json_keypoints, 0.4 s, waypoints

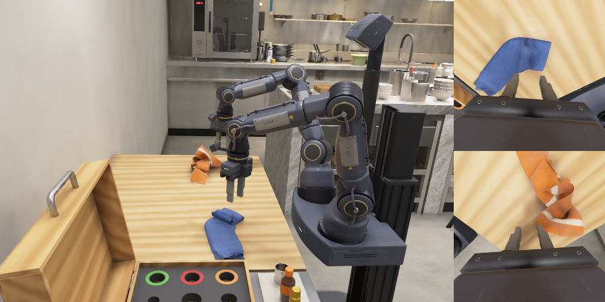R 444 -296 966, 1 -2 -100, 82 -58 2, 34. L 433 156 953, 2 2 -100, -66 -75 -3, 44. Base. Camera 556 1242 1485, -8 -94 -33, -100 7 3
{"right": {"points": [442.3, -294.2, 1086.3, 421.7, -280.8, 965.8, 466.0, -312.1, 966.9]}, "left": {"points": [431.3, 153.5, 1072.9, 412.5, 132.3, 952.0, 454.2, 180.2, 953.9]}, "base": [0.0, 0.0, 0.000]}

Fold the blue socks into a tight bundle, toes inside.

{"right": {"points": [440.1, -348.5, 1071.9, 423.5, -332.3, 951.0, 461.8, -370.7, 952.8]}, "left": {"points": [429.1, 107.9, 1067.8, 408.3, 89.5, 946.8, 455.8, 131.8, 949.0]}, "base": [0.0, -0.1, 0.000]}
